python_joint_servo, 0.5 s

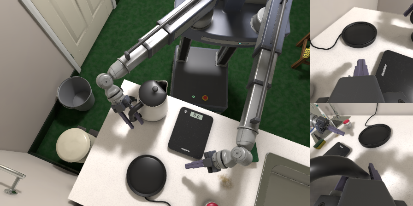R joints 40 94 94 54 -87 -57, 636 -412 87, 56 58 -58, 41 -81 -42, 41. L joints -14 139 165 43 -67 -68, 789 -163 64, 23 -70 -68, -95 -31 0, 0. Torso joints 648. Camera 815 -311 1018, -29 -3 -96, -12 99 0
right.servo_j([0.701, 0.094, 0.094, 0.945, -1.517, -0.992])
right.gripper.move(0.041)
left.servo_j([-0.237, 0.139, 0.165, 0.746, -1.176, -1.180])
left.gripper.move(0.000)
torso.move(0.648)

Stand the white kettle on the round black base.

right.servo_j([0.705, 0.096, 0.096, 0.959, -1.531, -0.978])
right.gripper.move(0.032)
left.servo_j([-0.237, 0.139, 0.165, 0.744, -1.177, -1.179])
torso.move(0.688)
